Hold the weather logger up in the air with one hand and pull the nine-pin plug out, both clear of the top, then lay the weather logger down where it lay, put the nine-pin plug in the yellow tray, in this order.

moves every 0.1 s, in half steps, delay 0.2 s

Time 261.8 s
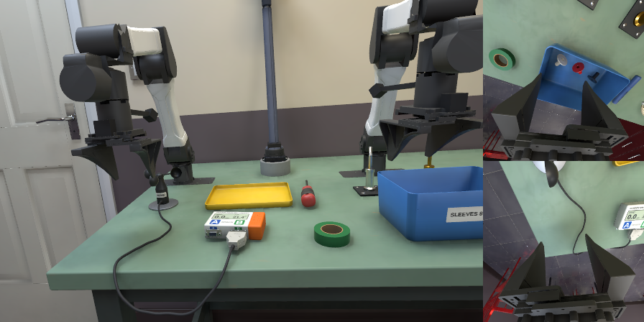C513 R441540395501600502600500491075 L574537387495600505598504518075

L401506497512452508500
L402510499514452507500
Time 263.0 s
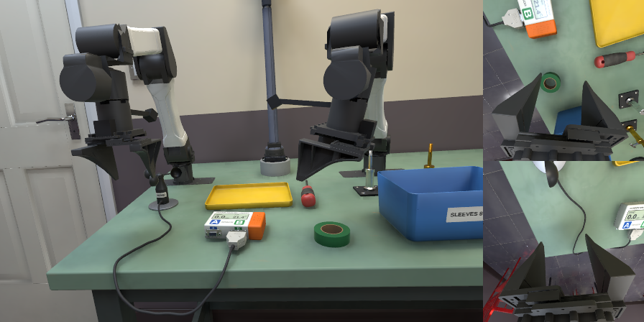C513 R441540395501600502600500491075 L525542384476596510551504586075

L421556495510462506500
L438546497509470504500
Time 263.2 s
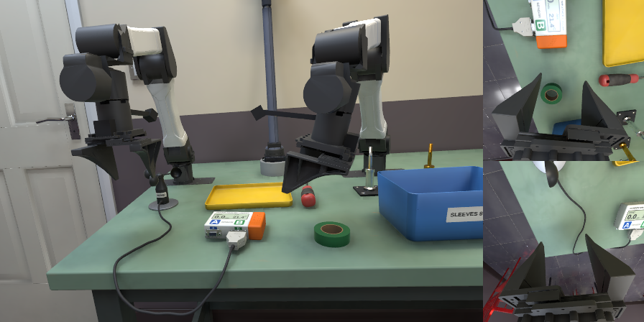C513 R441540395501600502600500491075 L517547383472596509539503592075

L461532500507482503500
L480520500
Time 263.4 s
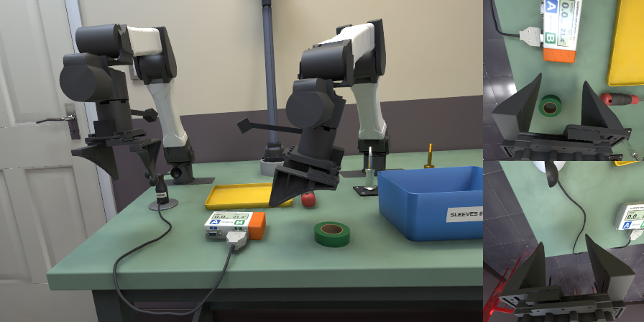C513 R441540395501600502600500491075 L510551382469595508528501596075

hold
L497508503502498500500
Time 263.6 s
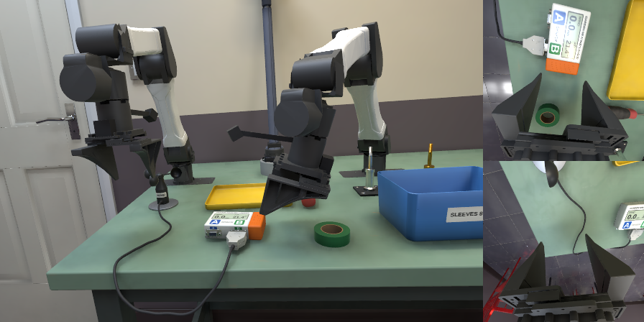C513 R441540395501600502600500491075 L506554382468594507521500598075

hold
hold
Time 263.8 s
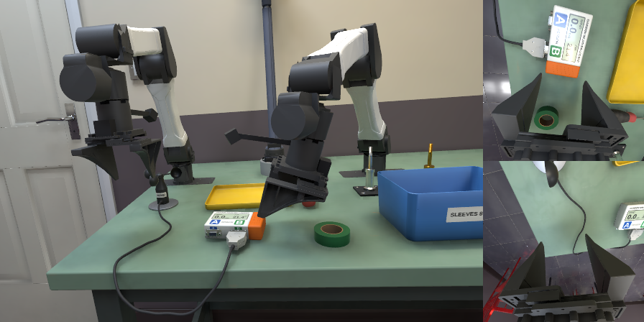C513 R441540395501600502600500491075 L505555382468594508520499598075

L497510503
L494516501500502502500
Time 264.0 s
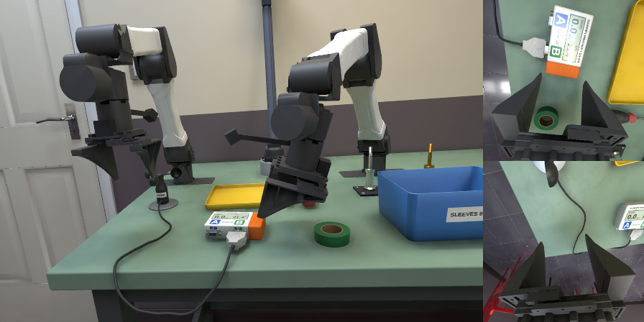C513 R441540395501600502600500491075 L505555382468594507519499598075

L490524502501502504500
L488534503501504504500
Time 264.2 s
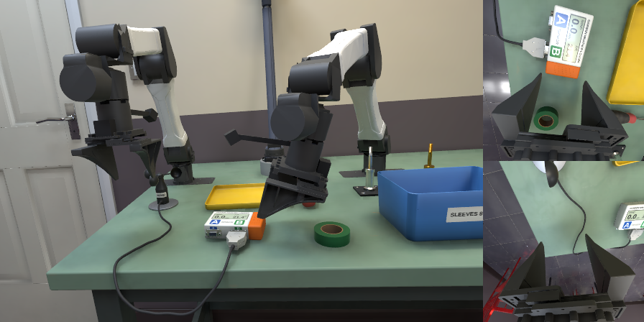C513 R441540395501600502600500491075 L505555382468594507519499598075

L488544503501502504500
L488550503500502502500
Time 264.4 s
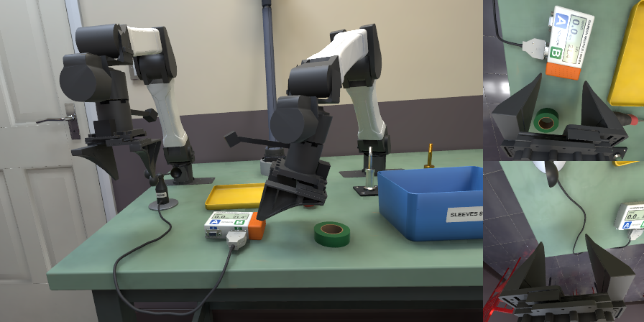C513 R441540395501600502600500491075 L504556382467594507520499598075

L491546504
L493538506
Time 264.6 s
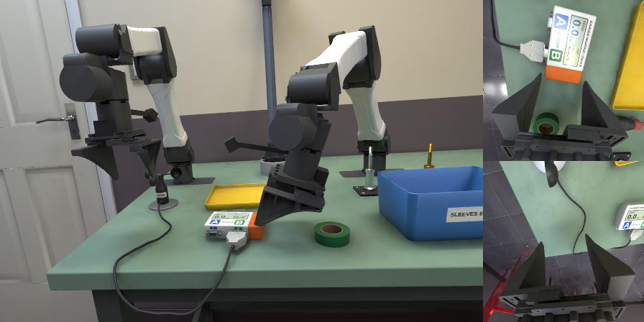C513 R441540395501600502600500491075 L503559382466594507520500598075

L495526505
hold
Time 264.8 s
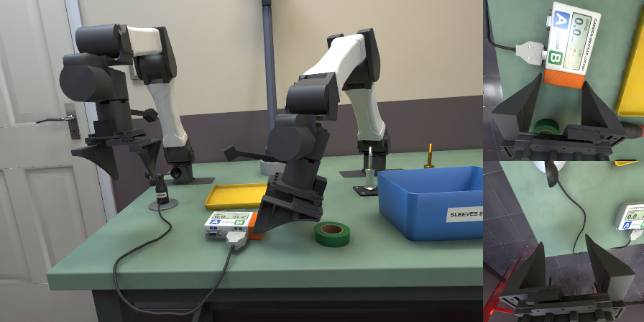C513 R441540395501600502600500491075 L502563382465594507521500598075

L499510504
L499508504502500500475
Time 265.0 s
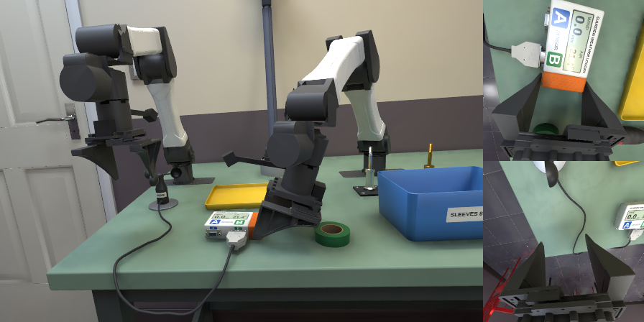C513 R441540395501600502600500491075 L502565382465594507521500598075

hold
hold
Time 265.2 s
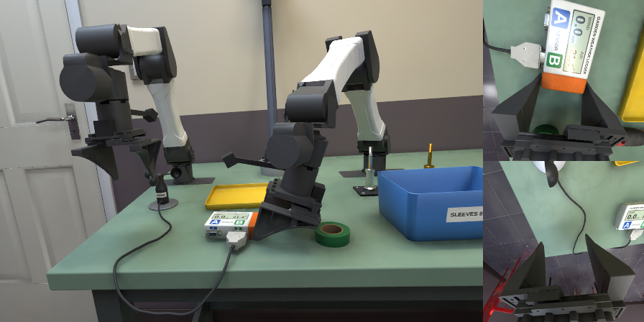C513 R441540395501600502600500491075 L502565382465593507521501598075

hold
hold
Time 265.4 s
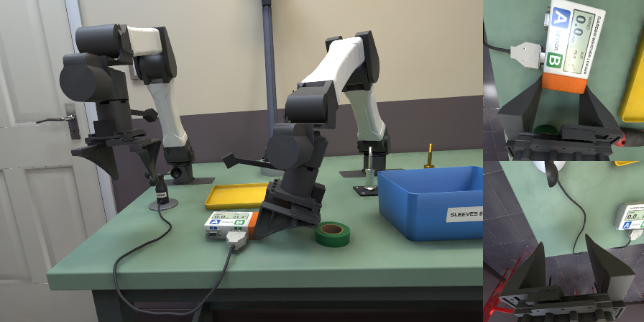C513 R441540395501600502600500491075 L502566382465593507521500598066

hold
R506496501500504498500 L499500504
R515492501501508496500 L498488502500502502500
R527486500501516494500 L498470502499504504500
R541478499500522492495 L497452503493510508500
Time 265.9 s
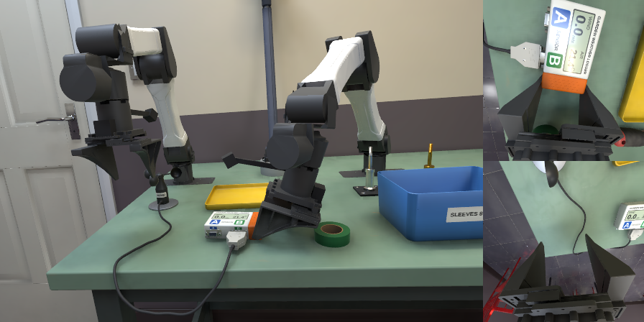C513 R441540395501600502600499491075 L502565382465593507521501598066

R555474498499528488500 L497434503488516511500
R563470499497530484500 L498420498479524515500
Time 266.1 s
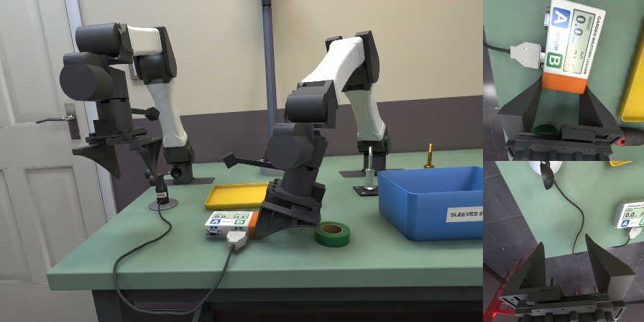C513 R443539396503600503599498487075 L502565382465594507521500598066

R565466498495532485500 L497414497473530516500
R566462500494534483496 L500416498469534517500
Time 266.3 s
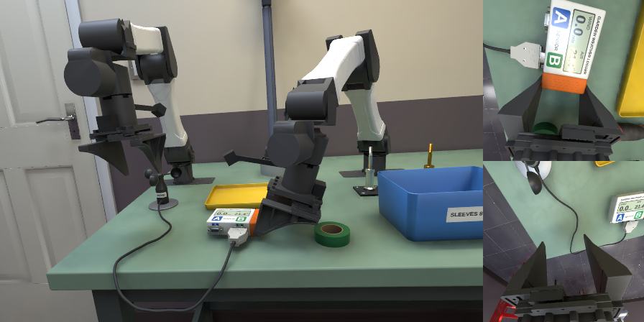C513 R447537396506600503598495480070 L503563383466594508525500597066

R566462500496534482500 L500424502470536515500
R566462500498534482500 L503430505470538515500
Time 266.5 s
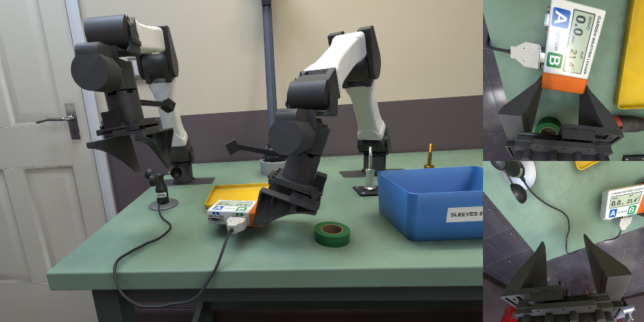C513 R452535395511599501595490471070 L504559383465593505533507594066

R566464500501532484500 L506434507470538513500
R567464498502532483495 L506434507470538513500
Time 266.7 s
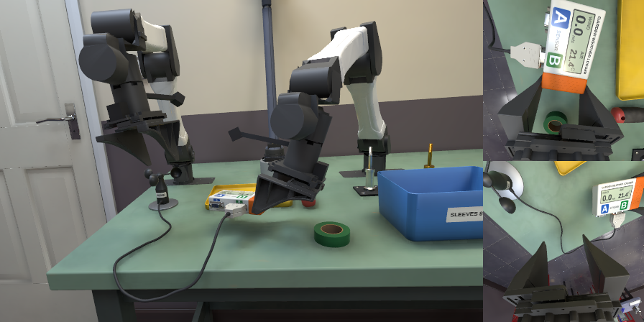C513 R458532395515599498591485462066 L504554384463593501542515590066

R567464498502532483500 L506432507470538513500
R567464498504534481500 L504432507470536515500
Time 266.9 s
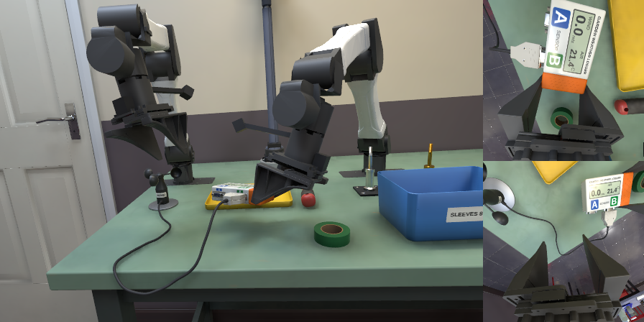C513 R463529395520598497586481453066 L506550384462592499551523583066

R565464498506534480500 L506432509472536514500
R563464499506534482496 L506432509472538512500
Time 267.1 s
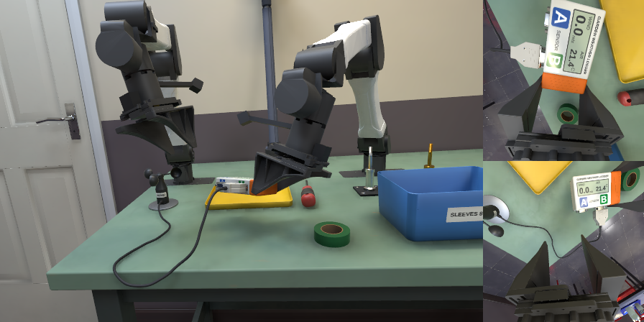C513 R469527395524597496580478445061 L507546385460592496560529575066

R563464499509534484500 L506434511472538512500
R564462501509534484500 L506432511470538515500
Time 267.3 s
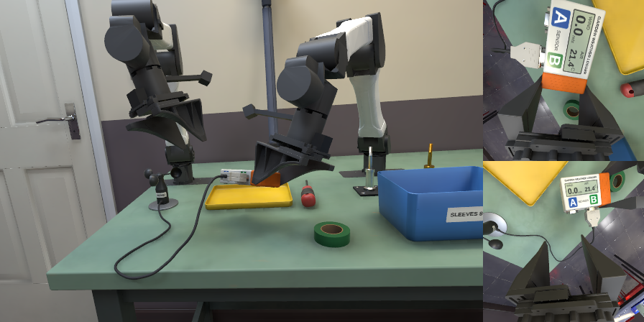C513 R474524395529596495573475437061 L508543386458591493567536566066

R563464499509532484500 L506428509471538517500
R565462498507532484495 L506428509471538517500
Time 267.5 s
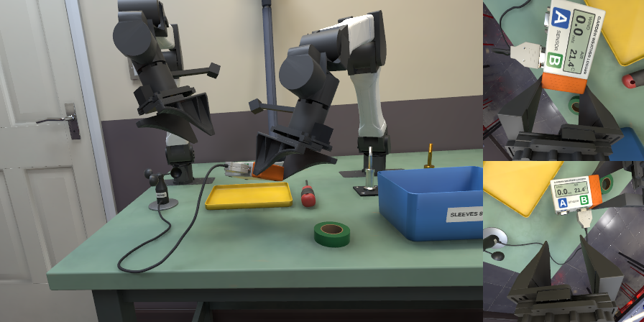C513 R479522396533594495565473429057 L509540387457590492573540555066

R563464497505532485500 L504432509472536514500
R559466498503530487500 L502436510474532514500
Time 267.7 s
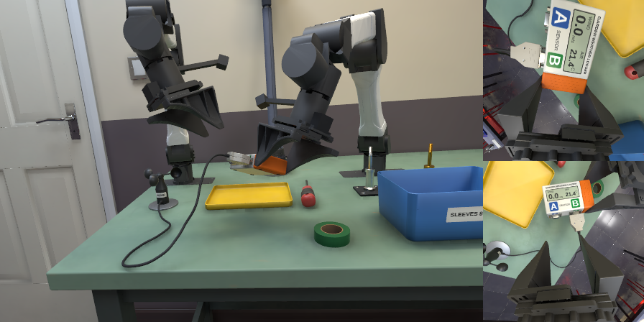C513 R484519396537593495557473422057 L510536388454588489578546543066

R545472499502524489500 L500444508480526512500
R533482501502516491500 L495452505486518511500
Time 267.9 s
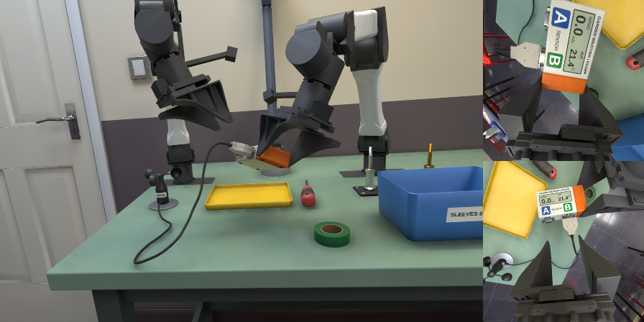C513 R490516396540591493548473417052 L512532389452587488581550531066

R519490502 L493460504490512510500
hold
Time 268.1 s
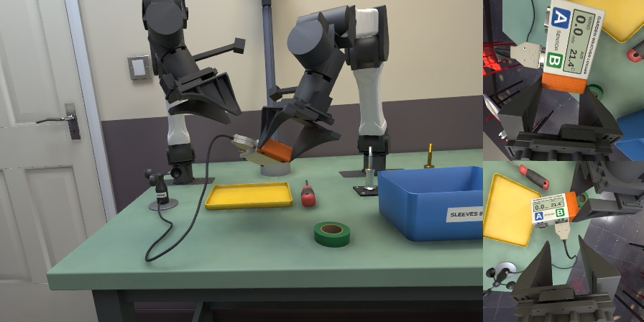C513 R494514395542590490540472413052 L512530389450586487583552522066

L492468500496502511500
R504496501
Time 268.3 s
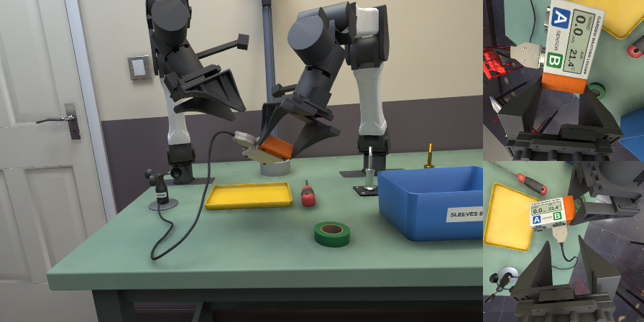C513 R496513395544589490537472411052 L513529390449585487584552517066

hold
R504498501
R502506502
R502518502502502498500
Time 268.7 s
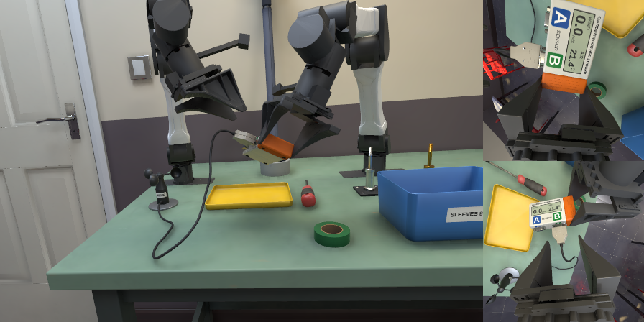C513 R496513395544589490537472411052 L513528390449585487583553516066

R501534504505502495500
R501546504505500495500
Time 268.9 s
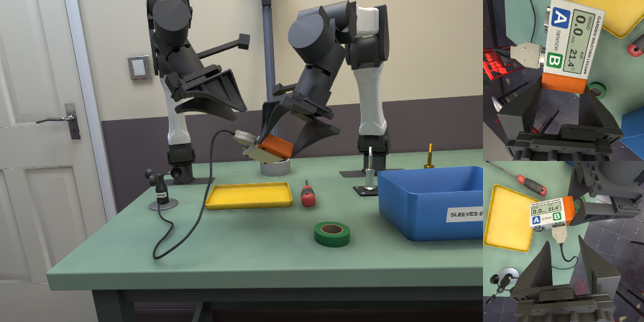C513 R496513395544589490537472411052 L513528390449585487584552516066

R504552501
R508550498502500498500
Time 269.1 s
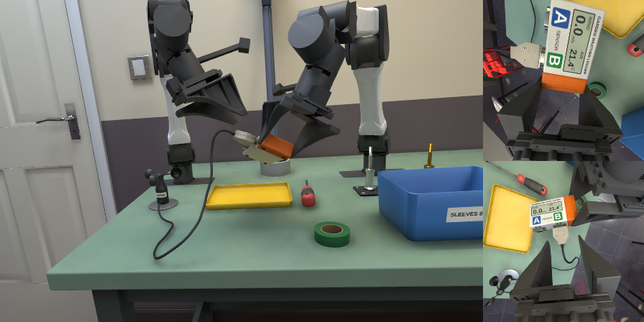C513 R496516395544589490536473411052 L513528390449585487584552516066

R510540498
R510528498
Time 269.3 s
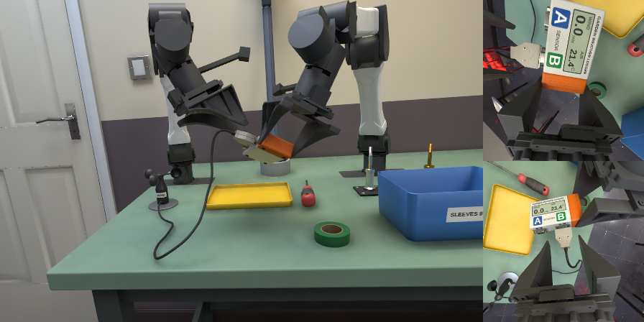C513 R496521396545589492536474410052 L513528390449585487584553516066

hold
R506506501500500498500
